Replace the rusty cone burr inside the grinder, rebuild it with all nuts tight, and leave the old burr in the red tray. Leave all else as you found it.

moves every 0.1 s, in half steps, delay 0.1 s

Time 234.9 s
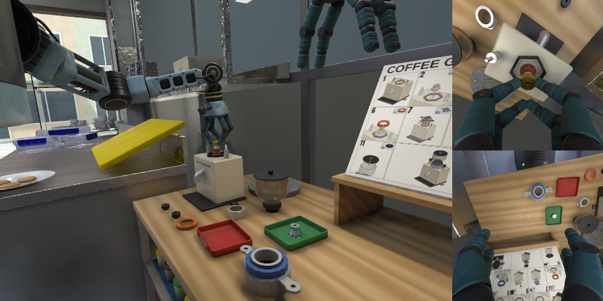C511 R543485347500600500463500593112t519434631i519566631m481566631r481434631e508453283 L491531466505600507421500561019t519518630i519483631m481493627r481505627e416486439

L510498486500608500500t500503500i500497500m500497500r500503500
L507498483500622500500t500504500i500496500m500496500r500504500
L505498479500626500500
L500498478500628500500i500498500
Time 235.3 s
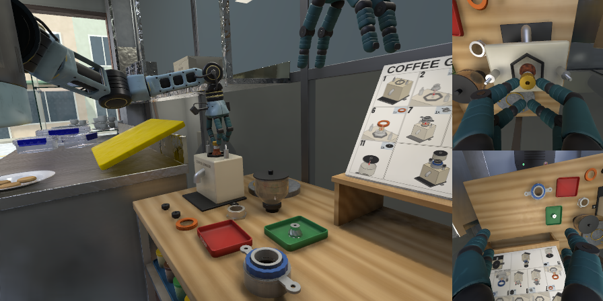C511 R543485347500600500463500593112t519434631i519566631m481566631r481434631e508453283 L493531464508600503472500596026t519521630i519479631m481489627r481508627e416485439

L498498478500628500500t500499500
L494498479500628500500t499500500i500499500m500493502r500509502
L492498479500628500500i500499500m500491503r500511503
L489498482500628500500t500501501i500499500m500491503r500511503
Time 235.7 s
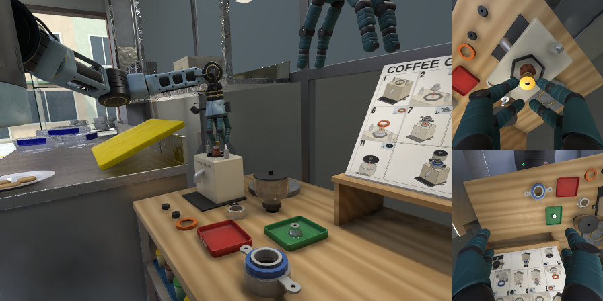C511 R543485347500600500463500593112t519434631i519566631m481566631r481434631e508453283 L492531460507600495556500583027t518522630i519478631m481483629r481516629e416484439

L485498484500628500500t500501501i500499500m500493502r500508502
L482498487500626500500
L480498489500626500500r500503501
L481496493500628500500
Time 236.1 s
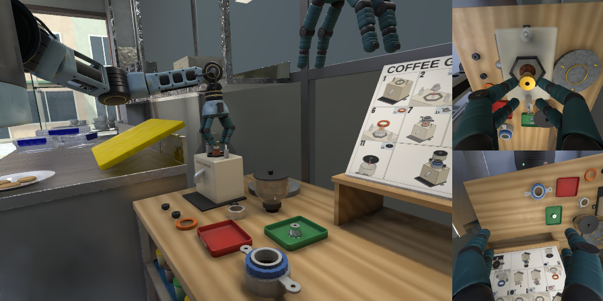C511 R543485347500600500463500593112t519434631i519566631m481566631r481434631e508453283 L490531458502600492598500521029t518523631i519477631m481478631r481522631e415483440

L479498497500628500500
L480498501500628500500
L480498503500620500500
L486498502500584500500
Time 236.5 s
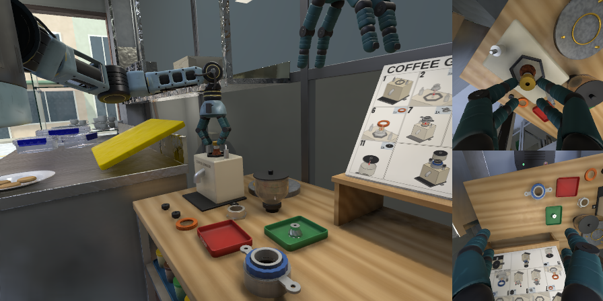C511 R543485347500600500463500593112t519434631i519566631m481566631r481434631e508453283 L487531459496600493589500455029t518523631i519477631m481478631r481523631e415481440

L492498499500544500500
hold
hold
hold
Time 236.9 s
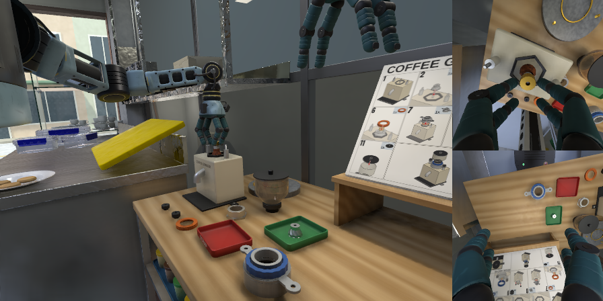C511 R543485347500600500463500593112t519434631i519566631m481566631r481434631e508453283 L486531459495600493579500439029t518523631i519477631m481478631r481523631e415481440

L499498496500496500500t500494500i500505500m500504500r500495500
L499498496500494500500
L499498496500490500500t500494500i500505500m500504500r500495500
L501498496502484500500t500499499i500504500m500504500r500496500
L503498495502466500500t500496498i500505498m500504499r500496498
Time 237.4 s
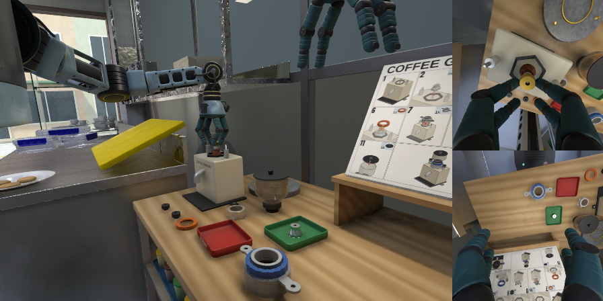C511 R543485347500600500463500593112t519434631i519566631m481566631r481434631e508453283 L486531459495600493582500443021t518518632i519481631m481482631r481517631e415481440

L505498493500446500500t500490496i500514495m500512496r500487495
L511498494500412500500t500484494i500522490m500519491r500480491
L515496493500384500500t500483493i500524489m500519491r500481491
L518496497500366500500t500483493i500524489
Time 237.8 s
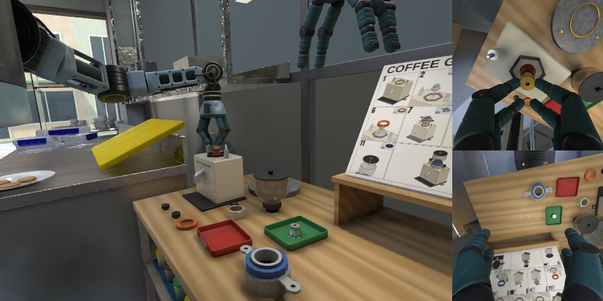C511 R543485347500600500463500593112t519434631i519566631m481566631r481434631e508453283 L488531458498600492597500477018t518517631i519482631m481493627r481505626e415482440

L518496501500358498500m500511495r500490495
L517496505502358498500
L515496508502356500500
L512496512500358500500
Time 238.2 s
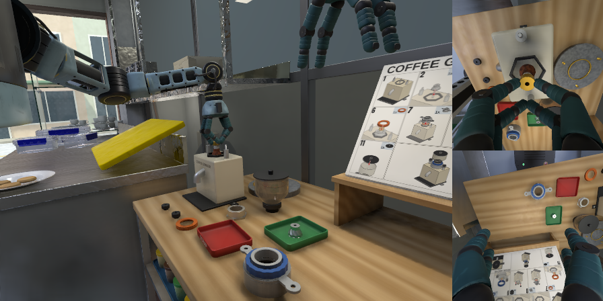C511 R543485347500600500463500593112t519434631i519566631m481566631r481434631e508453283 L492531460505600494575500566018t518516630i519482631m481494627r481505626e415483440

L511496514500356500500
L505496517500358500500
L501496516500358500500
L497496517500358500500
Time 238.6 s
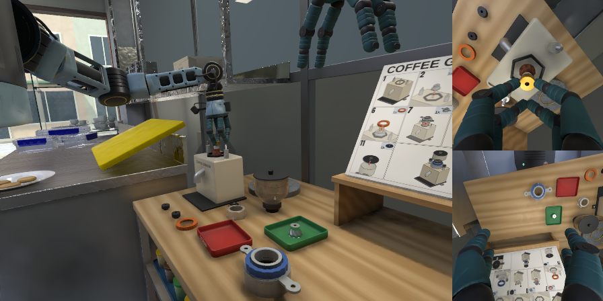C511 R543485347500600500463500593112t519434631i519566631m481566631r481434631e508453283 L493531463508600499509500600017t518516630i519482631m481494627r481505626e416484439

L493496517502358500500
L488494514502356500500e509512494
L486494512502364500500
L489496506500406500500
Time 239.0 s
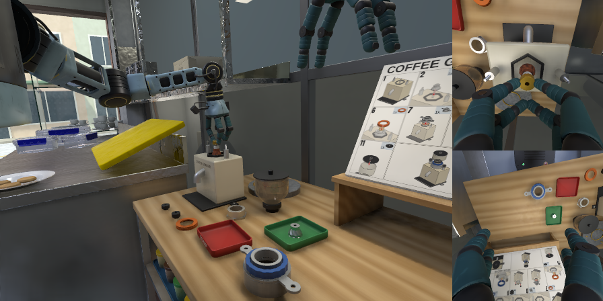C511 R543485347500600500463500593112t519434631i519566631m481566631r481434631e508453283 L492530466506600506430500571017t518516630i519482631m481494627r481505626e416486439

L494496501500452500500
hold
hold
hold
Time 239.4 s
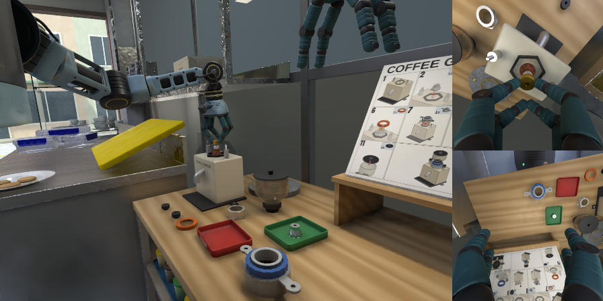C511 R543485347500600500463500593112t519434631i519566631m481566631r481434631e508453283 L491530467503600508411500546017t518516630i519482631m481494627r481505626e416486438

L500480498t500485494m500510495
L497464496500506500500t500486495i500523490m500509496r500491496
L489448496500530502500i500522490m500508496r500492496
L476448490499558504500i500522491
